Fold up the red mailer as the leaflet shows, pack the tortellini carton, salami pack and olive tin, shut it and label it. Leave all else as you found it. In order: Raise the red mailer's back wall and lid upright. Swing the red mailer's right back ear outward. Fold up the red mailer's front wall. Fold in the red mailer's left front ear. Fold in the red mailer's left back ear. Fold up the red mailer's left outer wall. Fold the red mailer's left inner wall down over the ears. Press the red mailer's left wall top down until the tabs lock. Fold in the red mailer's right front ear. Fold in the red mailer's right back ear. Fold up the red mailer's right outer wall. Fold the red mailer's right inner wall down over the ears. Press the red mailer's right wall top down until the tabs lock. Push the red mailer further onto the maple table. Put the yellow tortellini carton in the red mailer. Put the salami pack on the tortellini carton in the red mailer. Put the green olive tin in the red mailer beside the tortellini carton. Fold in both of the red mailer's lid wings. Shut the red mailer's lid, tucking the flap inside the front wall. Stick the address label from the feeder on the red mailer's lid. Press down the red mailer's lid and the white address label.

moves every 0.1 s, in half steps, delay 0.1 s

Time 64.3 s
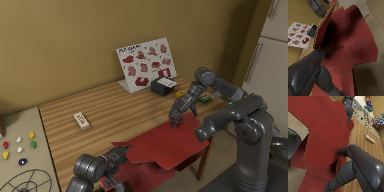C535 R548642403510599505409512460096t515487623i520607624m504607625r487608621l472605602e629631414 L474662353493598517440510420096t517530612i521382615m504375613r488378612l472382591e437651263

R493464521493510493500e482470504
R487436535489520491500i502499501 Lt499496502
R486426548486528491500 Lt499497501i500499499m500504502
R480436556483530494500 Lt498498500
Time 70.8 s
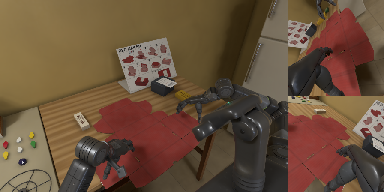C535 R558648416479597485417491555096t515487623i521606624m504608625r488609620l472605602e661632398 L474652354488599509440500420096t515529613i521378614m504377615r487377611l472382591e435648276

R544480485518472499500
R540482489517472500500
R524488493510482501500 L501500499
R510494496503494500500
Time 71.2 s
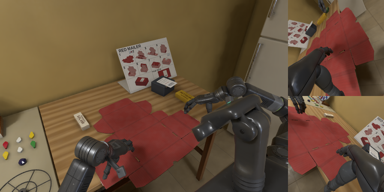C535 R566644414481598493409485539096t515487623i521606624m504608625r488609620l472605602e668630392 L474652355488599509440500420096t515529613i521378614m504377615r487377611l472382591e435648276

hold
hold
R499500499
hold
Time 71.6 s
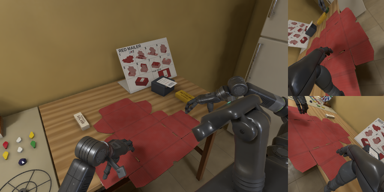C535 R566644414481598493409486539096t515487623i521606624m504608625r488609620l472605602e668630392 L474653355488599509440500420096t515529613i521378614m504377615r487377611l472382591e435648276

R500496497 L501496499
R500488497e499490499 L501488499e503492503
R501476496e500480497 L501476496e507480499
R501464496501500501500e499472496 L501466496e510468493
R503458497e497466494 L501458496501500501500e511458492
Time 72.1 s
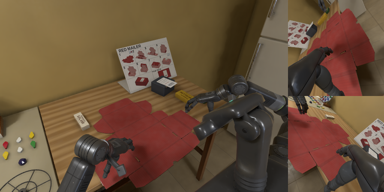C535 R566640413481598493409485538096t515487623i521606624m504608625r488609620l472605602e668626392 L474649354488599509440500420096t515529613i521378614m504377615r487377611l472382591e437644275

R501452499e496462496 L500452497e511454494
R501446499e492464500 L500446500e510452499
R500448497501500499500e492466500 L500448500e511454500
R500454500e494462497 L499454499e511454494
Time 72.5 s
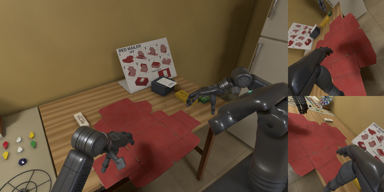C535 R567629413481598493409485538096t515487623i521606624m504608625r488609620l472605602e667618391 L474638354488599509440500420096t515529613i521378614m504377615r487377611l472382591e439634275

R500458500e497460494 L500460497e510456490
R500458497e497462494 L501460499e510456493
R500458497e497462494 L501458499e510456496
R500458500e497462494 L500458500e510456493
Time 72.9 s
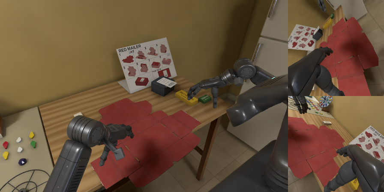C535 R567620413481598493409485538096t515487623i521606624m504608625r488609620l472605602e666610390 L474629354488599509440500420096t515529613i521378614m504377615r487377611l472382591e441624274

R500460500e497462494 L500458497e510456493
R500456497e497460494 L500456497e509456494
R500454497e496462496 L500454497e509456497
R500458497e496464496 L501458499e509458497
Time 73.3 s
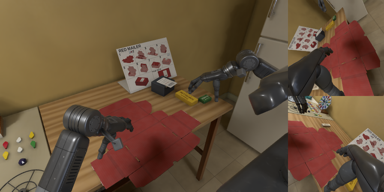C535 R567611413481598493409485538096t515487623i521606624m504608625r488609620l472605602e665602389 L474620354488599509440500420096t515529613i521378614m504377615r487377611l472382591e443614272

R500458500e496462496 L500458500e507456496
R500458500500500500500e496464496 L500460500e506458497
R500460500e496464496 L499460499e506460497
R500462497e497466497 L499462499e507462499
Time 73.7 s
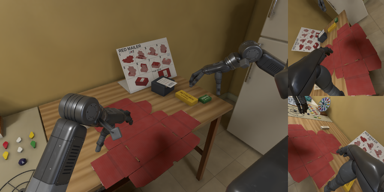C535 R567603413481598493409485538096t515487623i521606624m504608625r488609620l472605602e664595388 L474612354488599509440500420096t515529613i521378614m504377615r487377611l472382591e444607272

R500460497e497466497 L499460499e507460499
R499460499e494466497 L501460499e507460499
R500456500500500500500e494462497 L501456499500500500500e506456500
R500458500e496462499 L500458500e506456500
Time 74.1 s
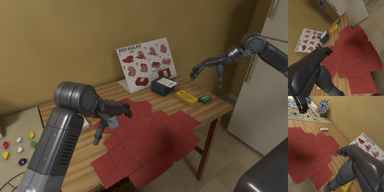C535 R566595413481598493409485538096t515487623i521606624m504608625r488609620l472605602e663588388 L474604354488599509440500420096t515529613i521378614m504377615r487377611l472382591e446599271

R500458500e494464500 L499458499e506458500
R500462497499500499500e496468499 L500462497499500499500e504462499
R500468497e497470497 L500468497e506466497
R500476500e499478496 L500478500e504474496
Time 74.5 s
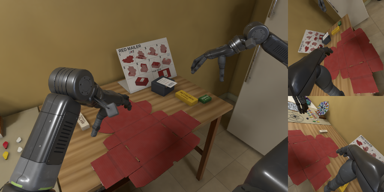C535 R566586414482598492409486539096t515487623i521606624m504608625r488609620l472605602e662579387 L474594355488599508440500420096t515529613i521378614m504377615r487377611l472382591e447588271

R500488500e499492499 L500488500
Re496500501
hold
hold
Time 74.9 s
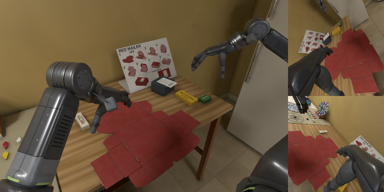C535 R566584414482598492409486539096t515487623i521606624m504608625r488609620l472605602e662578387 L474593355488599508440500420096t515529613i521378614m504377615r487377611l472382591e447587271

hold
hold
R500502497e496510501 L500502497
R500510497e496522501 L500510497e500516503
R500522497e496532501 L500522497e500528503
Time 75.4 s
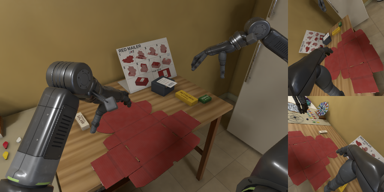C535 R566585414482598492409486539096t515487623i521606624m504608625r488609620l472605602e661580387 L474593355488599508440500420096t515529613i521378614m504377615r487377611l472382591e447588271

R501530499e497540503 L501530499e499538504
R501540499e497550503 L501540499e499546504
R501550499e499554501 L501548499e497550503
R499550499e499552501 L500552500e497550500
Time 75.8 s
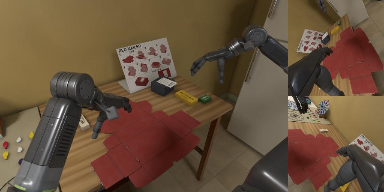C535 R566593414482598492409486539096t515487623i521606624m504608625r488609620l472605602e661590388 L474602355488599508439500420096t515529613i521378614m504377615r487377611l472382591e447597271

R499550499e500552503 L499550499e497550500
R499542499e499548504 L499542499e496546504
R501538499e497546506 L499540499e494546506
R501544499e497550506 L500544497499500499500e496550504
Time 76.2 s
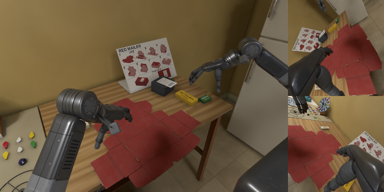C535 R566604414482598492409486539096t515487623i521606624m504608625r488609620l472605602e661601388 L474612355488599508439500420096t515529613i521378614m504377615r487377611l472382591e446608272

R501544499499500499500e497548506 L501542499e494546506
R499536499e499544507 L500538500e494542506
R499538499e500544506 L499540499e493544504
R501540499e500546506 L500540497e493546504
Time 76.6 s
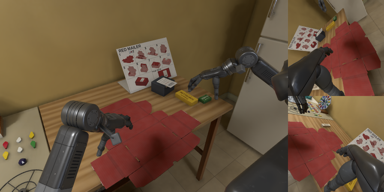C535 R566613414482598492409487539096t515487623i521606624m504608625r488609620l472605602e660611390 L474622355489599508440499420096t515529613i521378614m504377615r487377611l472382591e445618273

R501540499e500546506 L501540499e493546507
R501538499e499544507 L501538499e493544507
R499538499e500544506 L501540499e491544506
R500538497e500544508 L500538497e491544506
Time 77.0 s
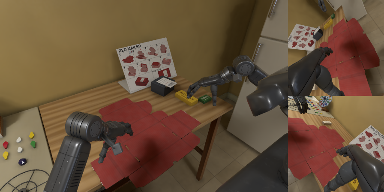C535 R566623414482598492409487539096t515487623i521606624m504608625r488609620l472605602e660621391 L474631355489599508440499420096t515529613i521378614m504377615r487377611l472382591e443628274

R500536497e500544508 L500536497e491544508
R501538499e500544508 L500538497e491544508
R501540499e500546508 L501540499e490546507
R500538497e500546508 L501540499e489546508
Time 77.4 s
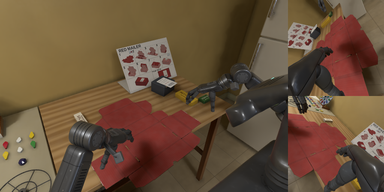C535 R566631414482598492409487539096t515487623i521606624m504608625r488609620l472605602e660630393 L474640355489599508440499420096t515529613i521378614m504377615r487377611l472382591e441638275

R500540497e499548510 L500540497e490548510
R501536499e499546510 L500536497e489546511
R503536497e500546511 L501536499e489544511
R501532496e499544513 L501532499e487542513
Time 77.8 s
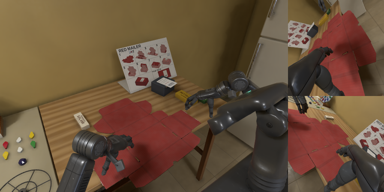C535 R566639414482598492409487539096t515487623i521606624m504608625r488609620l472605602e660638394 L474648355489599508439499420096t515529613i521378614m504377615r487377611l472382591e440645277

R501522496e494542514 L501522496e486538517
R501510496501500501500e496530513 L501510496501500501500e490526513
Re499514504 L501502496e494510506
R501496496
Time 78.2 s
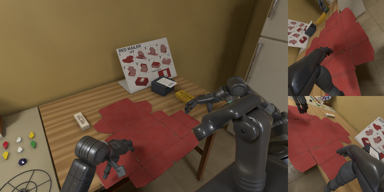C535 R566645414482598492409486539096t515487623i521606624m504608625r488609620l472605602e660646397 L474653355488599508439500420096t515529613i521378614m504377615r487377611l472382591e437653280

hold
hold
hold
R460510505504500499500t500499499i500502499l500502499 L499504499503496497500
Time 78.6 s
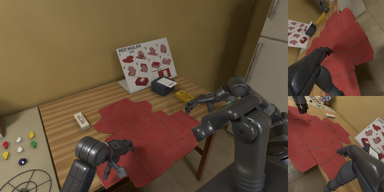C535 R566644414482598492409486539096t515487623i521606624m504608625r488609620l472605602e660646397 L474653355488599508440500420096t515529613i521378614m504377615r487377611l472382591e437653279

R422516509507500496500t500493496i500510495m500506496r500506497l500506495 L499508499506494497500
R404518511507500496500t500489494i500513493m500511493r500508495l500511491 L494510500506494497500
R405518512510502496500t503484491i500517489m500515490r500512492l498514487 L494510500504496496500
R408518509510502496500t500487492i500515490m500511492r500513490l498512489 L499510499506496494500
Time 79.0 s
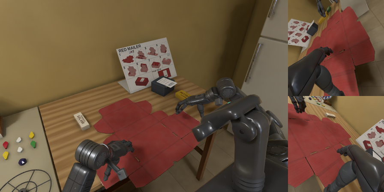C535 R550648416484599496409487538096t515478618i521613621m504616620r488615617l472613595e640651407 L473655355490599511443503418096t515529613i521378614m504377615r487377611l472382591e437655275

R409518511509500497500t499492493i500510491m500508493r500510492 L500510497507496496500
R412522511509500497500i500505495 L499510499506494497500
R421526511509500497500t500499498 L497510500504494496500
R448538507506502497500 L497510500504494496500
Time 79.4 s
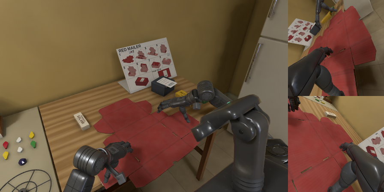C535 R531653419488599503408488538096t515467610i521626611m504626611r488626608l470622587e622653412 L473657355493599515446508416096t515529613i521378614m504377615r487377611l472382591e438656271

R477546503 L499510499506496497500
R494544500 L501518499504498499500
R503532497 L504522499
R516516490501504501500 L503516500500504500500
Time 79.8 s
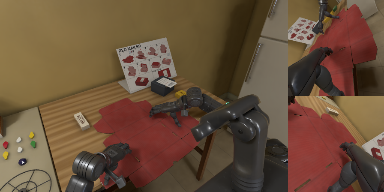C535 R526661420489599504408488538096t515467610i521626610m504626611r488627608l470622587e620656411 L472660355494598517448512415096t515529613i521378614m504377615r487377611l472382591e439658267

R527512482500510500500 L504512501500510497500
R534512478500512500500 L503510503501514499500
R534510478500512503500 L504510504503514497500
R523510486t500501501 Lt499499501
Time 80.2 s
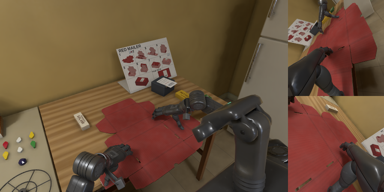C535 R531662416490599505411489544096t516467609i521626610m504626611r488627608l470622587e624657410 L473661355494598516442510419096t517530612i521378614m504377615r487377611l472382591e439658269

Rt499501501 Lt498498501
hold
R504510499503500503500
Lt497497502
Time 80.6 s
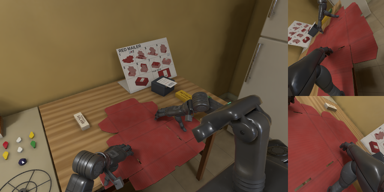C535 R532662415491599505412489546096t516467609i521626610m504626611r488627608l470622587e625657410 L473661355495599516441510420096t517530612i521378614m504377615r487377611l472382591e439658269

hold
R506502500501500504500t499503503i500496503m500498502r500498502l501499502 Lt497496502
R503468503501502504500t499509506i500490507m500493506r500493506l502494506 Lt496496502
R496434513501504504500t499512508i500487509m500489509r500489509l502490510
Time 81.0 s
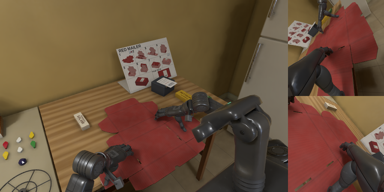C535 R532661415491600505412490547096t516468611i521624612m504625612r488626609l470622587e624656410 L473661355495599516441510420096t517530612i521378614m504377615r487377611l472382591e439658269

R477426534499514501500i500488508m500488508r500489508l501488510 Lt496495502
R460442556496526496500i500488508m500488508r500488508l500489508 Lt495495502
R450460572494532494500t501503502i500489506m500488506r500488506l500490507 Lm500501500
R450470575494532494500t500503502i500488504m500488503r500487503l500491506
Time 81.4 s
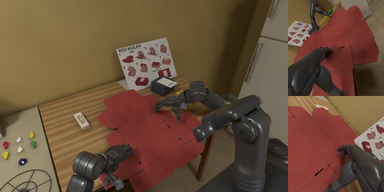C535 R526648424493600504419492559096t515480618i521609623m504611623r488611619l472606601e611647414 L473662355495598517442511420096t516531611i521378614m504377615r487377611l472382591e439659268

R449472576494532494500t500506504i500489502m500488501r500488501l500492504 Lt495494503
R447472577494534494500t500508504i500494500m500488500r500488500l500494503
R447474577494534494500t500510504i500496500m500494500r500495500 L500508503
R449476576494534494500t500513502i500496500m500495500r500496500 L500512503t495495503
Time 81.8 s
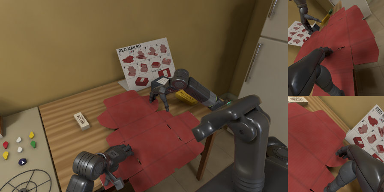C535 R515642441498600499436500577094t515487623i521596625m504595625r488595622l472597606e594637414 L473662355495598517442511419096t515531611i521378614m504378615r487377611l472382591e439659268

R449478576494534494500t500511501m500498500 L499516504t495495502
R449484573494532494500t500505500l500499501 L497520503503502497500t495496502
R459506558490524493500t500504500 L497524503503500497500m500499500
R471530539489518491500t500505501i500497500m500498500l500498501 L497528503t495494503
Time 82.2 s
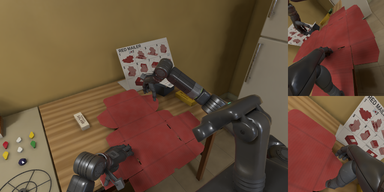C535 R505639456502600493455507589080t515498624i521593626m504593625r488593621l472596607e576625409 L474662355495598517443511419096t514533610i521378614m504378614r487377611l472382591e439659268

R487550521487510493500t500502500i501500500m500499500
R496554507487504493500t500504500i500498500m500499500 Lm500500501
R499536501t500500499i500501500m500501500 L494526503t498494504
R496512499499500499500t500499500
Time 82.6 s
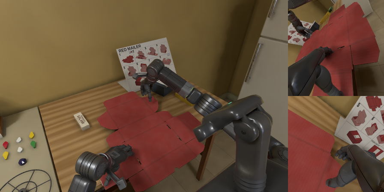C535 R503649460507598483462519591074t515503625i521591626m504591625r488593621l472594607e571625406 L474663356493598516443509418096t513533609i521378614m504376614r487377611l472382591e439659269

hold
Rt500499500 Lt498494504
Lm500502502
Lt499495503m500503502
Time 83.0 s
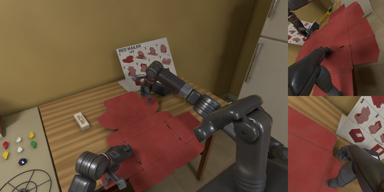C535 R503649459507598483462519590076t515501624i521592626m504592625r488593621l472594607e571625406 L473662355493598516443509418096t513532611i521377614m504375614r487377611l472382591e439659269

R497498500
R496496499 Lt499495503
Lm499504503
hold
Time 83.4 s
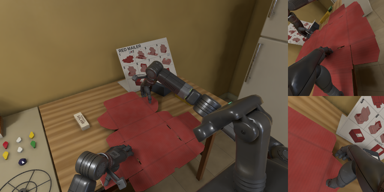C535 R503649459507598483462519590076t515501624i521592626m504592625r488593621l472594607e570625406 L473663355493599516443509418096t513533610i521377614m504376614r487377611l472382591e439659269

Lm499505503
Lt500495503m499505502
R500504497499500499500
R503514494 Lm499505502
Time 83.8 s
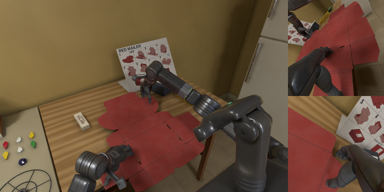C535 R503649459507598483462519590076t515501624i521592626m504592625r488593621l472594607e570625406 L474662355493598516443509418096t514533610i521377614m504376615r487377611l472382591e439659269

R506520492497500500500 Lt500494504m499505502
R507518487497500500500
R509512486496500499500e518510510
R507504484
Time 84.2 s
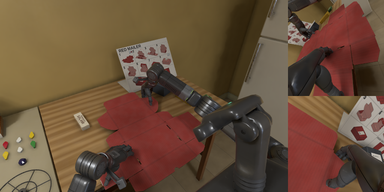C535 R504652458507598481462520590076t515501624i521592626m504592625r488593621l472594607e573628407 L474663356493598516443509418096t514533610i521377614m504376615r487377611l472382591e439659269

R507488487496500499500 Lm499506502
R503470489493500496500 L496526501
R503456489492500494500
R501448487492500494500
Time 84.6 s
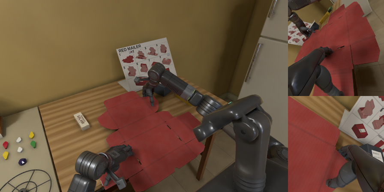C535 R506649455509597477462525589077t515501624i521594625m504592625r488593621l472594607e573625407 L474662356493598516443509419096t514533610i521377614m504376614r487377611l472382591e439659269

R506446486493498496500i500496500
R510440479496498499500
R514438475496496499500 Lm499507503
R517436472496494499500i501496501
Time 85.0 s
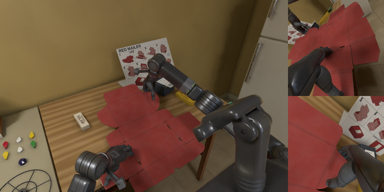C535 R509637452511596473462529588077t515501624i521594625m504592625r488593621l472594607e572617406 L474662356493598516443509419096t514533610i521377614m504376614r487377611l472382591e439659269

R523436466499488499500e527468507
R530434462503482500500e547466516 Lm499507504
R536438456506478503500e562472520
R541444451510472507500e578482525 Lt500493505m498508504
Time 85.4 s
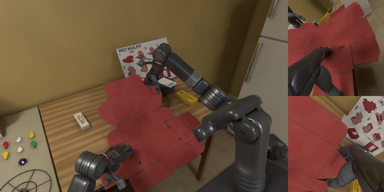C535 R514623444514596475453529584075t515501624i521591625m504592625r488593621l472594607e581610409 L474662355493598516443509419096t514533610i521377614m504376614r487377611l472382591e439659269

R534460458510476507500e569488519
R517482477506488503500
Ri499500500 Lt500494504
hold
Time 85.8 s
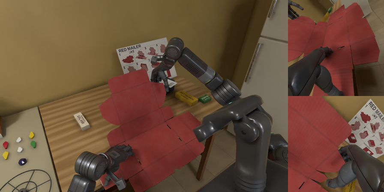C535 R521617437513598483441522578075t515501624i521591626m504592625r488593621l472594607e590609411 L473662355493598517442510419096t515532611i521377614m504376614r487377611l472382591e439659268

Ri500501500 Lm499509504
Lm499510504
R500498497500498500500t500498500i500503500m500502500r499502500l500502499
R520486478504490504500t500492500i500510500m500508500r499508500l500506497e541494507 Lt499494504
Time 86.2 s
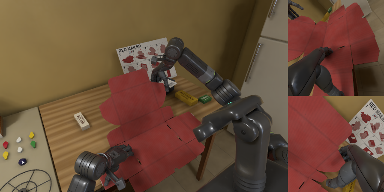C535 R520617438514597482441522578076t515501624i521592625m504592625r488593621l472594607e590609411 L473662355493598516442509419096t515532611i521377614m504376614r487377611l472382591e439659269

R541474456507480507500t500487499i500513499m500513500r500513500l500510495e572484510
R553468445508476509500t500488498i500513497m500512499r500512499l500508496e583478508 Lm498511504
R551472444507474507500i500510496e581478502
R551480444503470503500i500507497l500503498e572486499 Lt499493504
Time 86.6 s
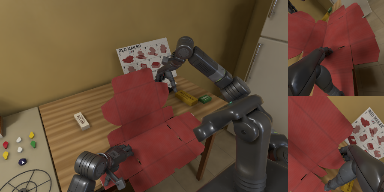C535 R529612429510599489430515570096t515488623i521608623m504606625r487607621l472603603e607605413 L473662355493598517442510419096t515532611i521377614m504376614r487377611l472382591e439659269

R554484444500466500500i500505498m500501500r500501500e569488496 Lm499512504
R550492448500466500500i500503499e561498496
R546498452499466499500i500499500e551506498
R541502456499464499500i500497501l499503498e540516500
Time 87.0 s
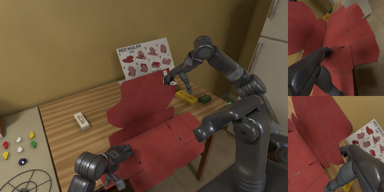C535 R541609417511599494415513551096t515486622i521613621m504607624r487608621l473603603e620604412 L474662355493598517442510419096t514532611i521377614m504377614r487377611l472382591e439659268

R538508462499464499500i500497501e533522502
R530518471499464499500i500497502e528528503
R521526479499464499500i500496502e527526502
R514534483499464499500i500496502
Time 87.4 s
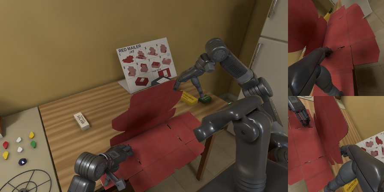C535 R549611410513599497405513529096t515486622i521611622m504607624r487608621l473603603e625608412 L474662355493598517442510419096t514532611i521377614m504378615r487377611l472382591e439659268

R510536487499464499500i500496502
R501540493499464499500i501496501 Lm500508503
R494542497500464500500i501497501
R492544497500464500500 Lm500507503
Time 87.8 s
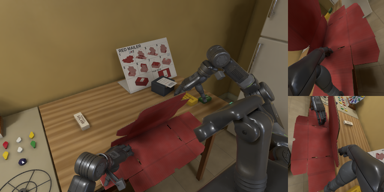C535 R552618407514599500401514503096t515486622i521607624m504607624r487608621l473603603e629614413 L474662355493598517442510419096t514532611i521377614m504380615r487377611l472382591e439659268

R489546500499464499500 Lm500506503
R479550504499464499500 Lm500505503
R470556504500464500500
R472562503500468500500i501500500 Lm500505503
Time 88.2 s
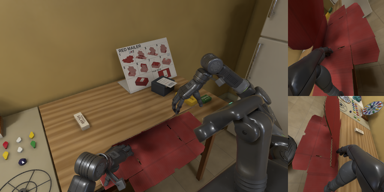C535 R549630407513599504405513473096t515487622i521605624m504607624r487608621l473603603e626624414 L473662355493598517443510419096t514531611i521377614m504379615r487377611l472382591e439659268

R480566500500476497500i501501500 Lt501493505m499504503
R493566490500486497500e513528499 Lt501493504
R503560483 Lm499504502
R506540489i501500500
